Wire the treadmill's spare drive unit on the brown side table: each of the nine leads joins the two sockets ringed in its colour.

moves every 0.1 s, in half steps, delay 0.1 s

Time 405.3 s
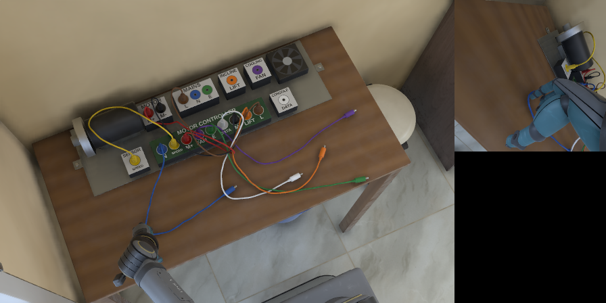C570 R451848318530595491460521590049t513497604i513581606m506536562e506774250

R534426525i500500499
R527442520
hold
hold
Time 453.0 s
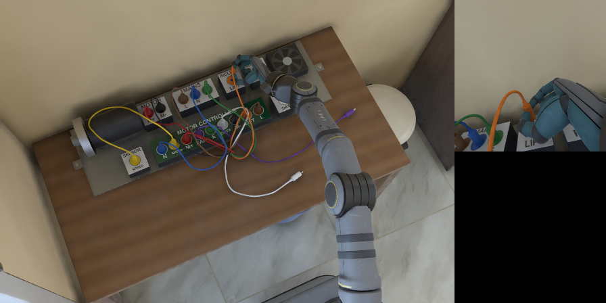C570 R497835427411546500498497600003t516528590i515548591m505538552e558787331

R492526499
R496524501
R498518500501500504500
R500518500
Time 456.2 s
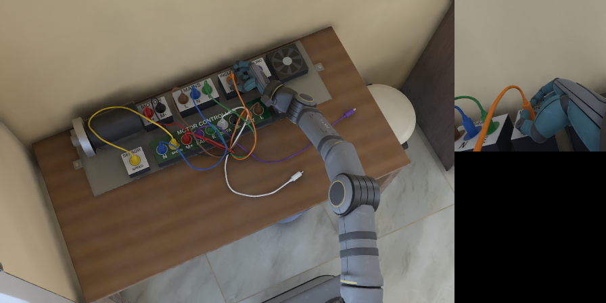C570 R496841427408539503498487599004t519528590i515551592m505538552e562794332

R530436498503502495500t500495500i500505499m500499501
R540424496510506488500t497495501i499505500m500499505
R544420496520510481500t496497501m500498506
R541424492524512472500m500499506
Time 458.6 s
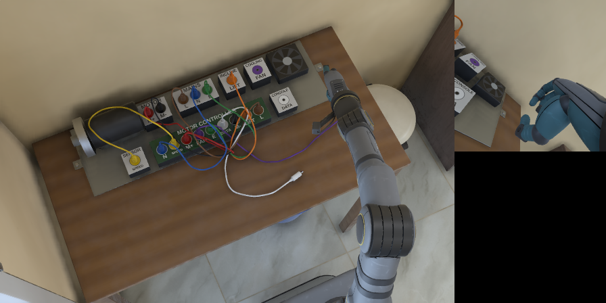C570 R560824410508593536478466591011t515523590i514556591m505536562e565748303

R549550487480488456500
R541556490480486458500
R531558491478484459500
R525558492480484460500
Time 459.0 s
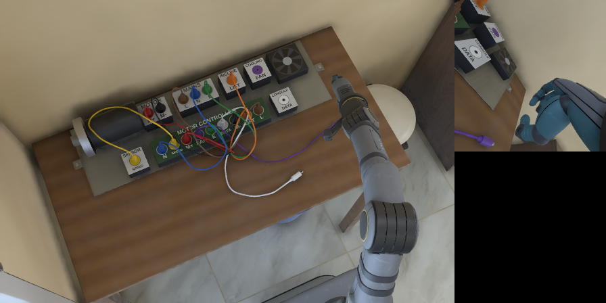C570 R569832408528592527465484592011t515523590i514556591m505536562e566750307

R521558493483486468500
R521558493489488477500
R516542496
R510522499
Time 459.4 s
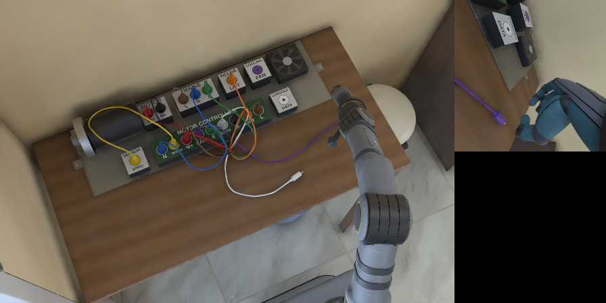C570 R574843406543588522456499590011t515523590i514556591m505536562e564754311

R502506500500500498500
hold
hold
hold
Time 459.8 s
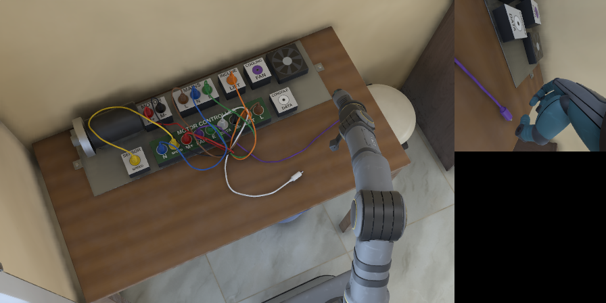C570 R574844406544587522456500590011t515523590i514556591m505536562e563754311

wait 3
R500502502
hold
hold
R500500500
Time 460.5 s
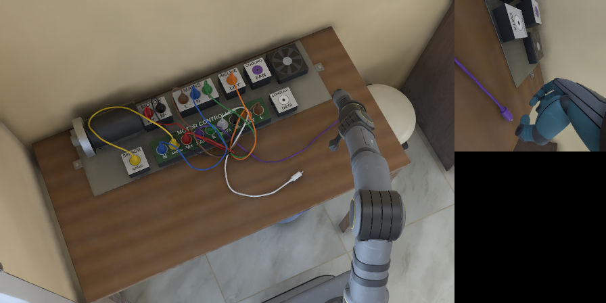C570 R574844406544587521456500590011t515523590i514556591m505536562e563754312

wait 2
R504518501500490500500
R510538503500482500500
R512554502500474500500
R512558502500474500500
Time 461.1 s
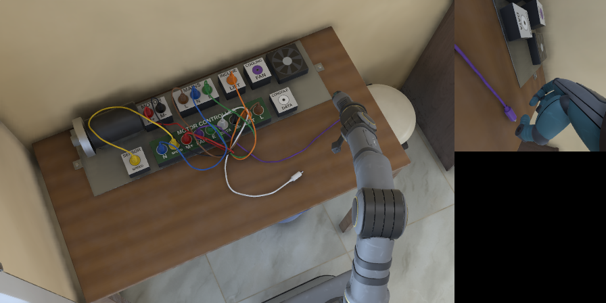C570 R575850407541587526447500585011t515523590i514556591m505536562e566757314

R506552501
R504542501500490500500
hold
R500510500
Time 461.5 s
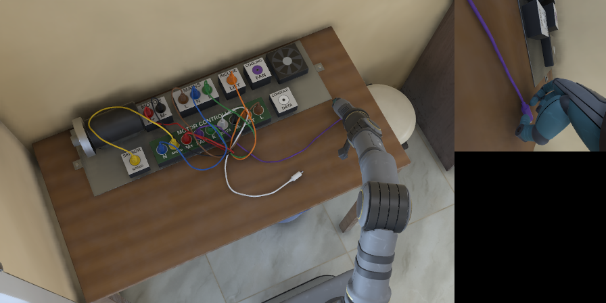C570 R576856407540587528442500582011t515523590i514556591m505536562e567760317

R500504500
R500502500
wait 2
R500500500t500505500i500496500
R500498500
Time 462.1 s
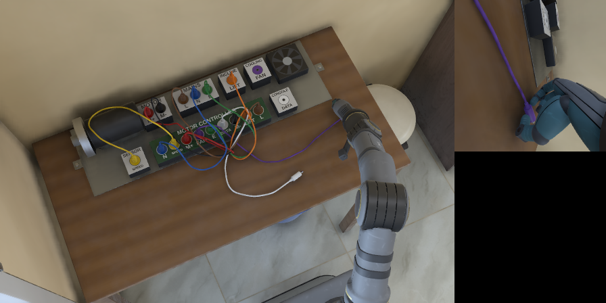C570 R576857407540587528442500581010t514523590i514556591m505536562e567761317

Ri500496500
Ri500496500
Ri500496500
Rt500501500i500496500
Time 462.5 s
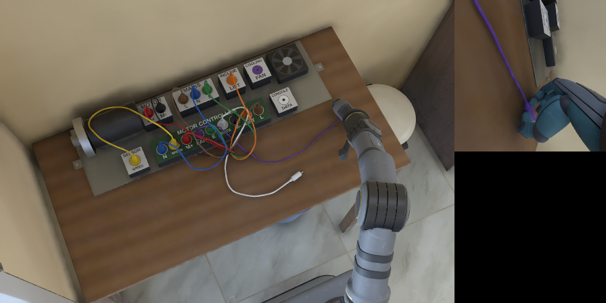C570 R576856407540587528442500581003t514527590i515551592m505536562e567761317

Rt500499499i500499499
Rt501504497i501495497m500500498
Rt502509495i502491495m500500497
R500496500t502510495i502491495
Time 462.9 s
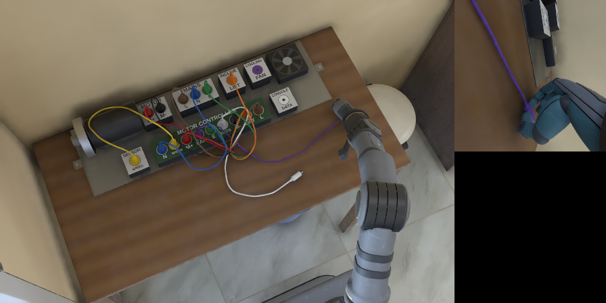C570 R576856407540587528442500581002t515528589i515549591m506536560e567761317

R498482500t501511495i502490495m500500497
R496466499501500504500t501508497i501493497m500500497
R487450496506504513500t500504499i500496499
R481442493512508525500m500500497
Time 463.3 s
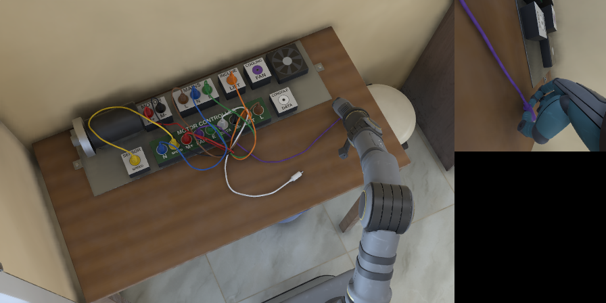C570 R575852407538588529442498582002t515528590i516549591m506536557e570758315

R470442490517510534500i500495498
R466444489518510540500t500505498m500500497
R462446487518508544500
R458444486519506546500
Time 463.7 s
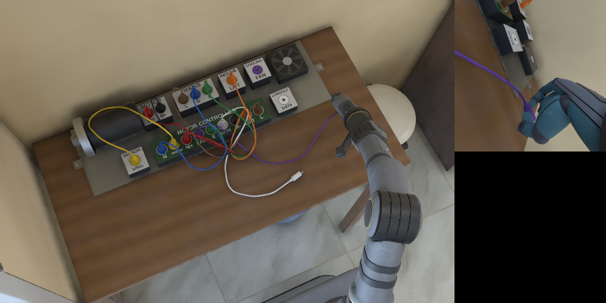C570 R569843405521591536449479584002t515528590i515549592m506536554e570753309

R454446488517504546500i501494497m500501499
R449448493515504546500
R447452497511502547500
R443454500509502547500
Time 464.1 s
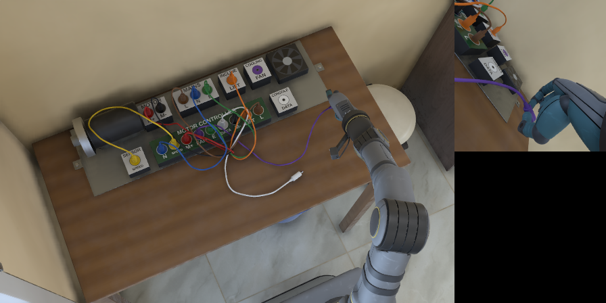C570 R560834404498590544460459582002t514528590i515549592m506537553e571750305

R442456504507500548500
R439460509503500548500
R438466515499498549500
R438470519495498549500
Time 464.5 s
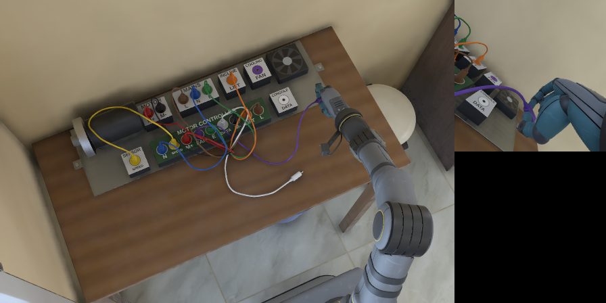C570 R549827405474585546473448581002t514528590i515549592m506537553e572750305

R437474523491498548500t501506498i501493497
R438476529486498546500
R441482537482500545500t501507497i501492496
R441488543480500545500t501506498i501494497m500501500
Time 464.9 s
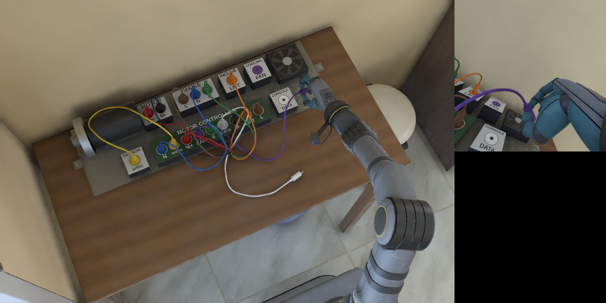C570 R538823409451578539486449585002t515528590i515549592m506537553e574753308

R444494548478500544500
R447498552476502542500
R451502555473502540500
R454506557471504538500
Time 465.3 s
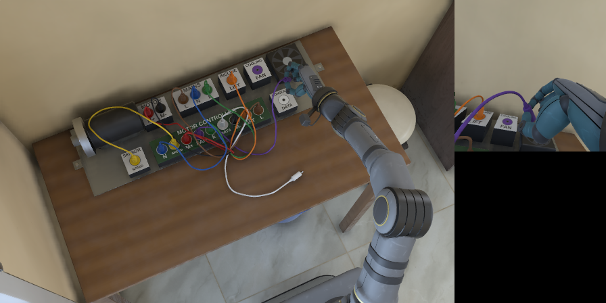C570 R527822418431567528499461592003t515528590i515549592m506538553e575760316

R456510559469506539500t501507497i502493496
R458514559469506537500t501509496i502492495
R462520556469508535500t501510496i502490494
R465526550469508535500t501511495i501489493
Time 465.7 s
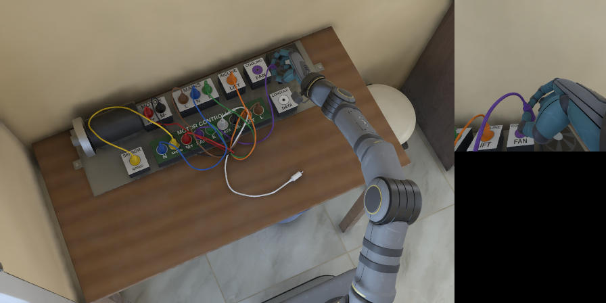C570 R520824428420556519509479597002t515528590i517549592m506538553e573771323

R468538545468510533500t501512494i501488492
R471546538472510528500i500488492
R478554529480508519500t502507497i497492495
R485552520t503504499i497494496
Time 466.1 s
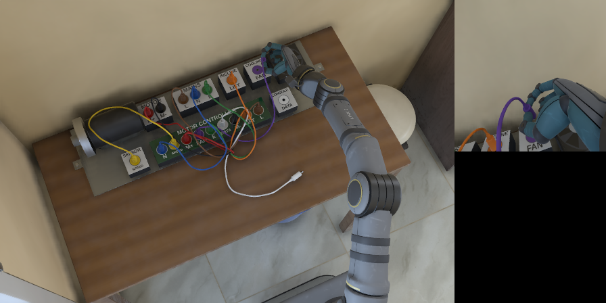C570 R516831433413547516515494599002t513529590i517548592m506538553e567781329

R492538511497502505500
Ri501494497
Ri501495497
hold
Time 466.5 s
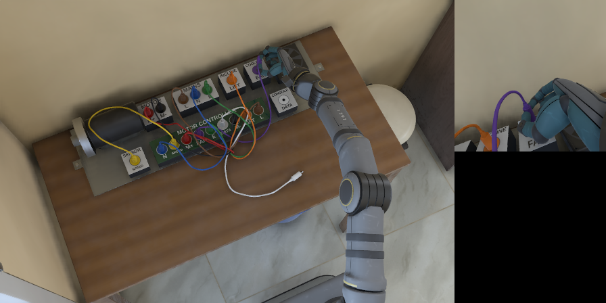C570 R514835434412545515515496599003t515528591i515548592m506538553e566786331

hold
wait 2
R502496500
hold
hold
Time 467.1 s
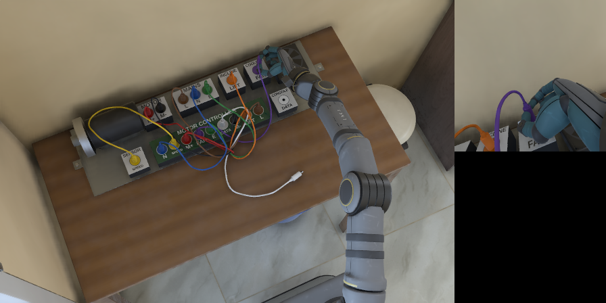C570 R515835434412545516516496599003t515528591i515549592m506538553e566786331

hold
R496510501499500504500
R492520501499500506500
R492524501
R496522501
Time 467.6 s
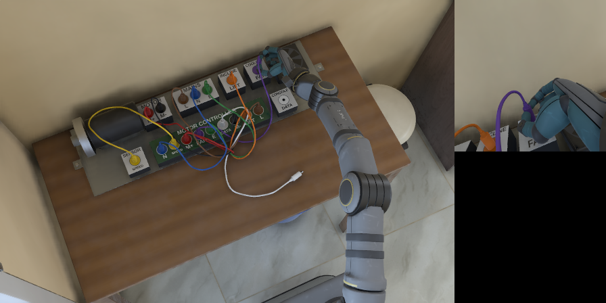C570 R514837435411544515516497599003t515528591i515549592m506538553e566788331

R500518500
R500518500
R500514500
Ri501494497
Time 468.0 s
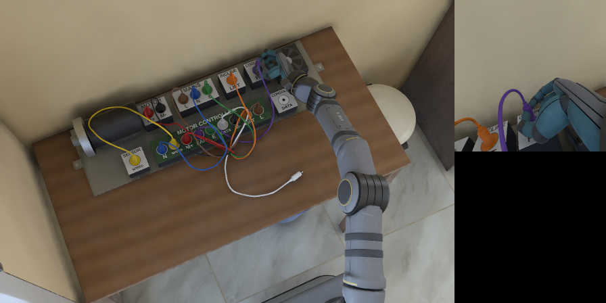C570 R513840435411543515516497599003t516528591i515549591m506538553e566790332

Rt499507497i501493496
Rt499508496i501492495
Rt499510496i502490495
Rt499511495i502489494
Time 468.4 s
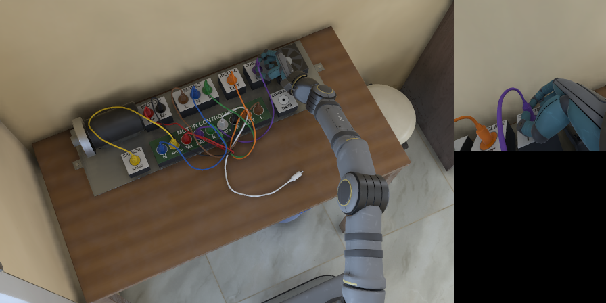C570 R513840435411543515516497599003t516528590i515549591m506538553e566791332

Rt501517490i504484489
R502504498504500499500t501522486i504480484
R502506498508500499500
R502510498510502499500t502523485i505479483
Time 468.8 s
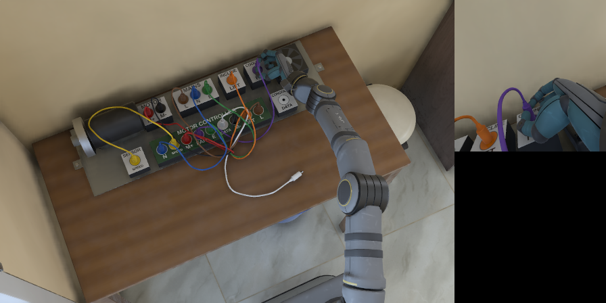C570 R513840435411543516516496599002t516528590i516549591m506538553e566790332

R502512498512502498500
R502514498512500496500
R502516498512500496500
R500518498510500497500
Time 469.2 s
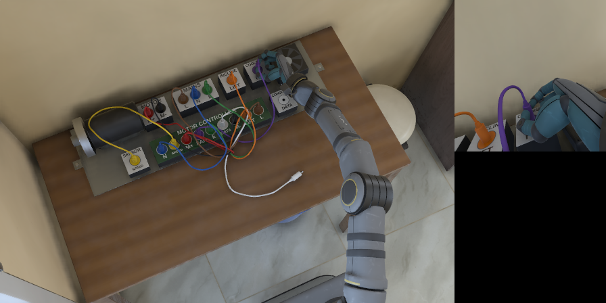C570 R514841435412543519516489598002t518529591i515549591m506538553e568792332

R500520498510500499500
R500520498510500499500
R500520498510500499500t498521485
R500514500
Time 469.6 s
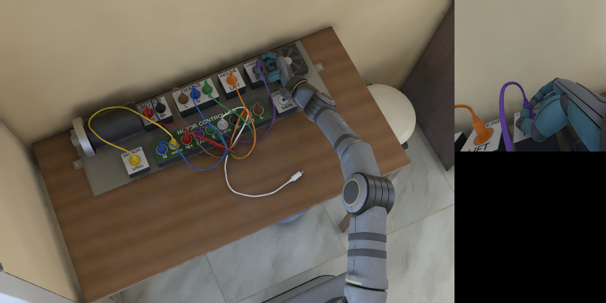C570 R514842435412542522516482597001t519530590i515549591m506538553e569794332

R500514500502500498500
hold
hold
hold
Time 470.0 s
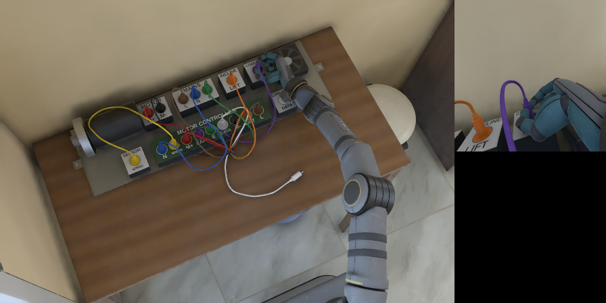C570 R514842435412542523516480597001t519530590i515549591m506538553e569794332

R498504500492500501500t498511494i503488493
R498498498488500502500t500499500i500499500
R500494500484500502500i500501500
R500492500486500502500t500499500i500502500
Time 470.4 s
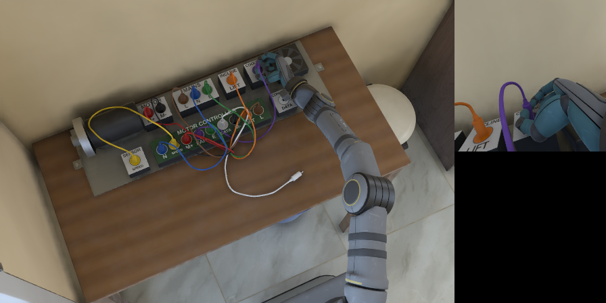C570 R514842434412542521516485598003t519528591i515550592m506538553e569793332

R506478499490500501500t500498500i500502500
R516458496t501498500i500502500
R527438492501500496500t498494501i499505500m500499503
R535424489505502489500t496496500m500498506
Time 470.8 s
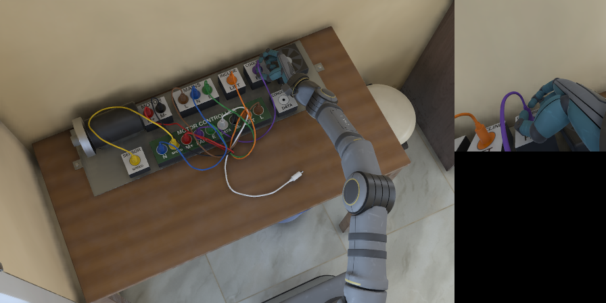C570 R516837434412543519516489598007t519525591i515553592m506538553e569787331

R534420485511504478500m500498506e526422470
R529422476516506469500i500501500m500500506e523416464
R521438461519508463500t498500500
R514454441518506459500
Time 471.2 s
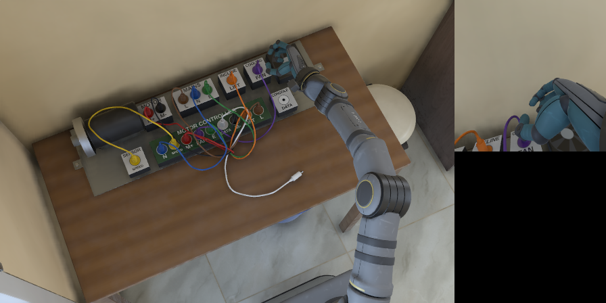C570 R521824431420553526517478596011t515523591i514556592m506537561e573774325

R512474428516506455500m500500501
R513486421514506454500m500500501
R515494421512506454500
R515496423510506454500
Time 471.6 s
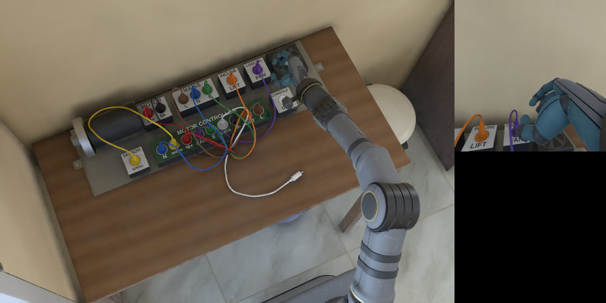C570 R524822417439571535513465593011t514523591i514556592m506537562e569758315

R515496423507504452500
R515496423505504453500
R515496423503500453500
R515498423501498453500
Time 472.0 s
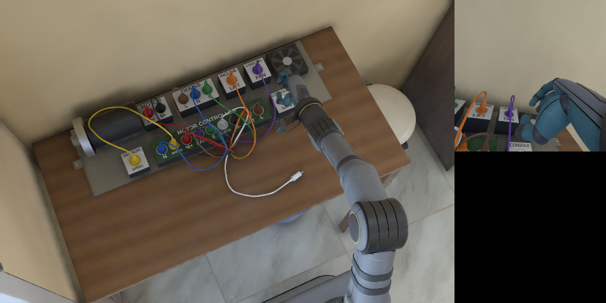C570 R527821406458582539505460591011t514523591i514556592m506537562e560748303

R513498423497494452500
R513498423495494452500
R513498423493490452500
R513498423493488454500
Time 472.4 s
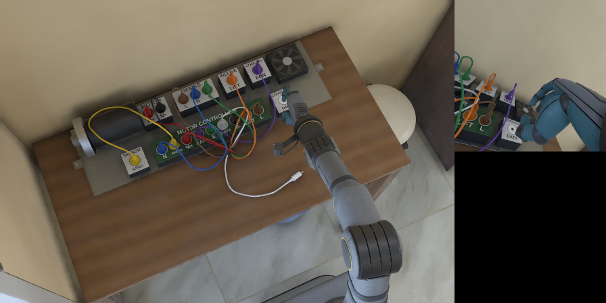C570 R530821393480591537492461592011t514523591i514556592m506537562e556742291

R513502423491486455500
R513506423491486455500
R514514425490484457500
R512522428490480457500
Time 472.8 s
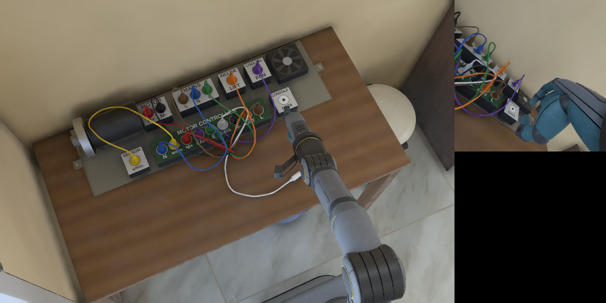C570 R533822380501595532475469592011t514523591i514556592m506537562e556739280

R511534434490478459500
R510546440490478457500
R509556450490478459500
R508560458490476459500
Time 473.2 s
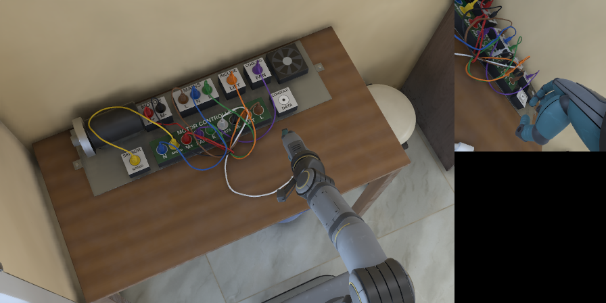C570 R535830368522593528456484588011t514523591i514556592m506537562e557738276

R507562467490476459500
R506560473492476461500
R505562477493480469500
R505558479495486480500
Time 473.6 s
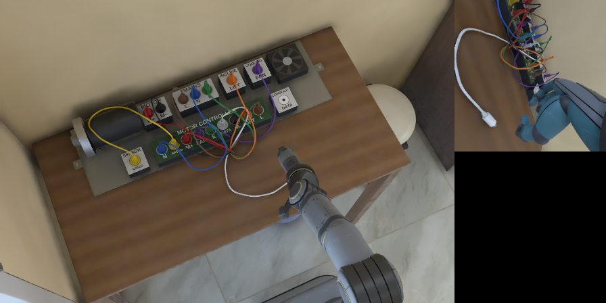C570 R537840363538588528443498582011t514523591i514556592m506537562e552739279

R504542485499492490500
hold
R500508498
hold
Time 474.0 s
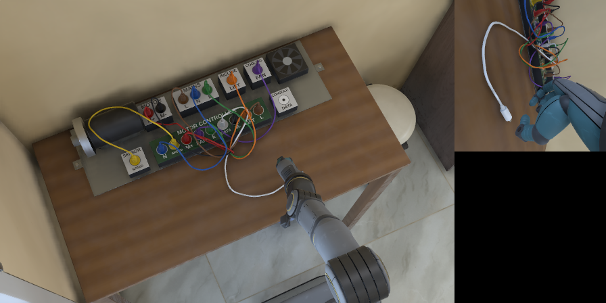C570 R537844362539587529441500581011t514523591i514556592m506537562e549740282

hold
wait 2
R507518505
R511538506500498500500
R513554508500496498500
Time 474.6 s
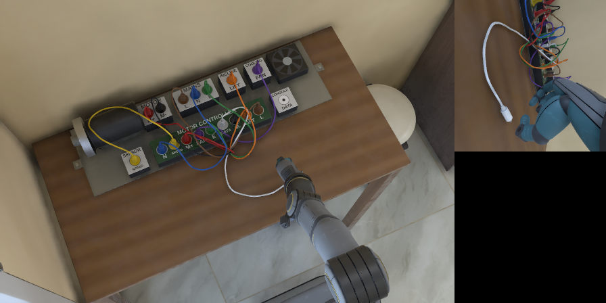C570 R538846362539587529441499581011t514523591i514556592m506537562e547741284

R509558507500494500500
R505552505
R502542502
R502526500
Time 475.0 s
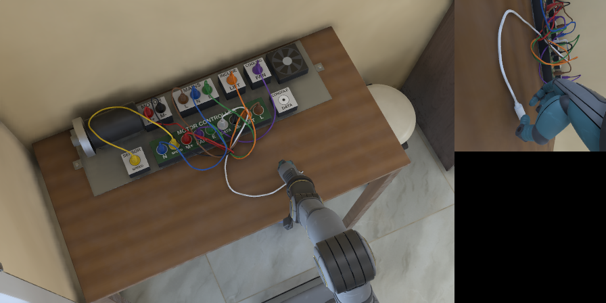C570 R539854363539587530439500579011t514523591i514556592m506537562e544745292

hold
hold
hold
R500500500t500502500i500497500
R500498500t501505500i501495500
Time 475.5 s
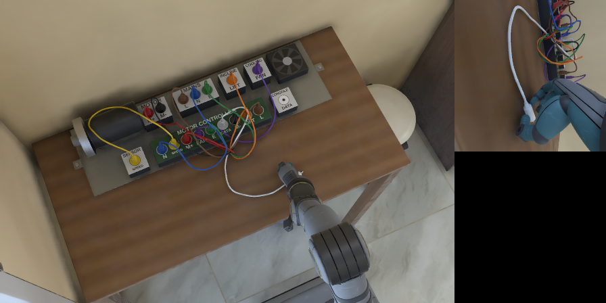C570 R539856363538587530439499579009t514524591i514555592m506537562e543745293

hold
Ri500495500
R500498502i500495500
Rt500498500i500499500
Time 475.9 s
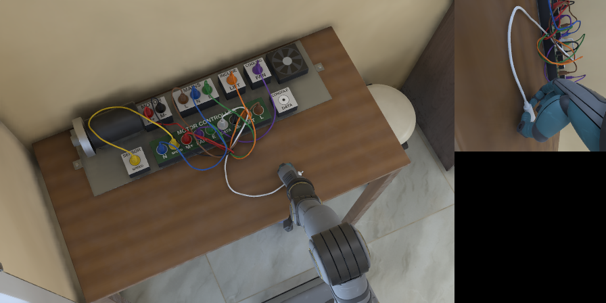C570 R539856363539587530439499579004t515527591i515550592m506537562e543745293

Rt500501498i501496498m500500499
Rt501507496i502493495m500500497
Rt501511494i502490494
R502496502m500500497
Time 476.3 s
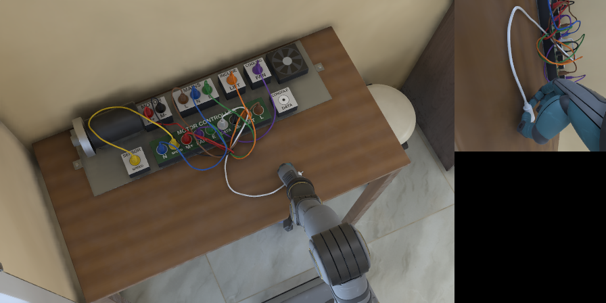C570 R539856363539587530439499579003t515527590i516549591m506537560e543745293

R502482502498500500500t501512495i502489495m500500497
R503468504496502503500t500508497i501492497
R504456512491508509500t500504498i500495498m500500497
R507450519484518518500t501504499
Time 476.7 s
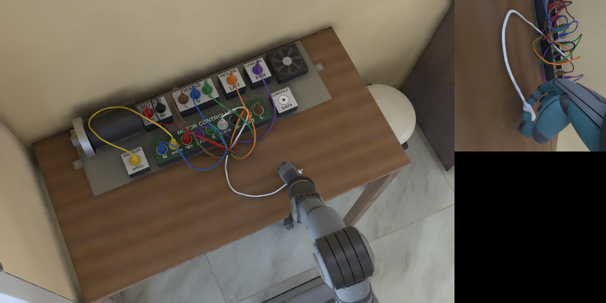C570 R539852364538588528440500580002t514528590i516548592m506537557e546743290

R508452527480524527500m500500498
R508456529478528531500m500500498
R509460531479528533500
R509460535481528533500
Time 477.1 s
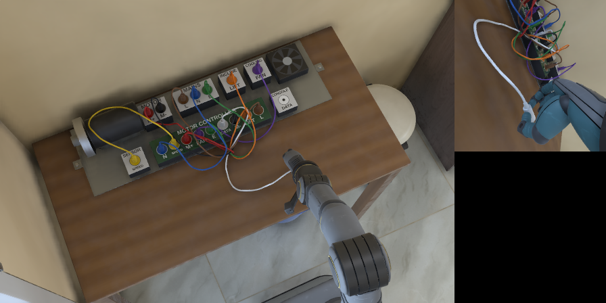C570 R540845367526596512452501588003t515527590i516548592m506537554e552741288

R510462539481528535500t501505498m500501499
R508462543483528535500
R505466546483528537500t501506498m500501499
R503470548485528536500t501507497i501493496
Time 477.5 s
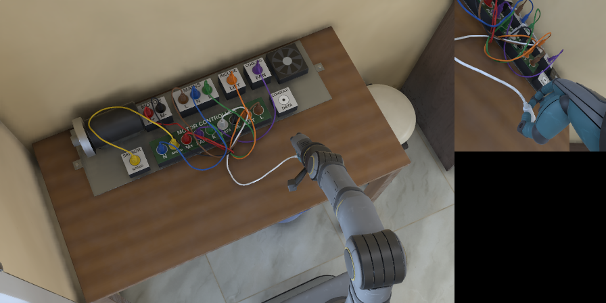C570 R541839374507600499467503594003t515528590i516548592m506538553e558742290

R501474548485528538500
R501476550487528538500t501508497i501492496
R499478551490526540500
R497480551494524541500
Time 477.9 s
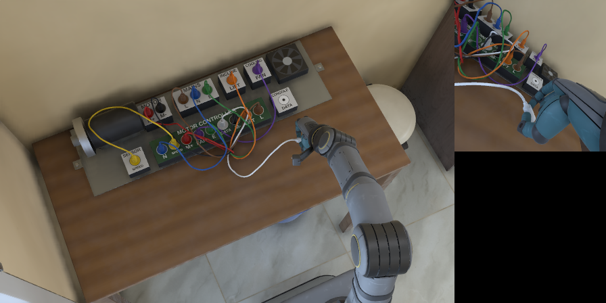C570 R540835381485598492481505598003t515528590i515548592m506538553e561744296

R495482551496522543500t501509496
R496484553498520545500i502491495
R496486553499516547500t501510495i502490494
R496490555501514546500t501511495i502489494
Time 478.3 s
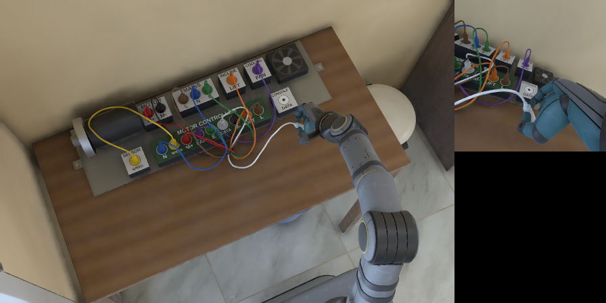C570 R538832390460591493492504600003t515528590i515548592m506538553e566747302

R494494553503510548500t502512494i503488493
R492496554503508548500t502513494
R492500554505504550500
R493504551505502550500
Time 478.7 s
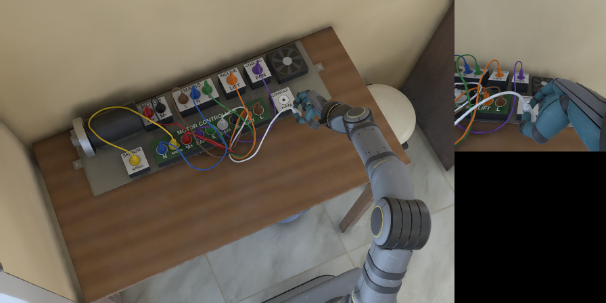C570 R536831399436577496496502600002t515528590i515548592m506538553e574754309

R493512548505500550500
R492516546505498548500
R490524546505496546500
R488530546504494542500
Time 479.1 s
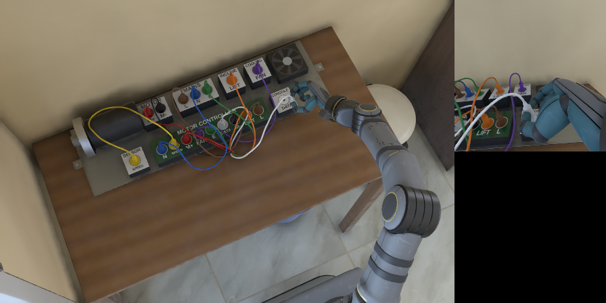C570 R534832407418557497495498600002t515528590i515548592m506538553e582766317

R488538544502496530500
R487540538
R490530526
Rt501510495i502490493
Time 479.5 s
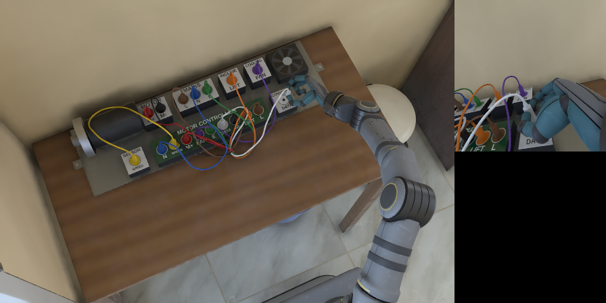C570 R532838413411545495493496600002t515528590i515548592m506538553e583778324

Rt501506498i502493496
Rt500505498i501494497
hold
hold
